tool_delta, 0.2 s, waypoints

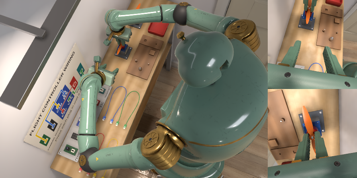R -159 1331 734, 1 100 0, -94 1 35, 12. L -199 1266 566, 28 71 64, 92 0 -39, 50. Base. Camera 1427, -7 94 34, 100 7 0

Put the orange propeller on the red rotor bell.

R500501508500500500496 B500500500
